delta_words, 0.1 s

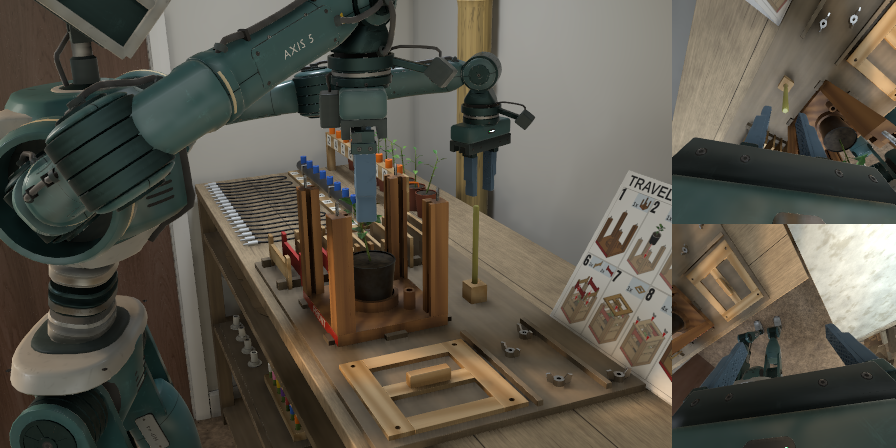R 21 243 789, -1 100 -1, -1 -1 -100, 110. L 246 398 1308, 1 100 2, -78 2 -62, 36. Base. Camera 638, -1 33 94, 100 4 0

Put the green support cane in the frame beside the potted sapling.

L left 2 down 8 near 1 tipaway 0 B500500500
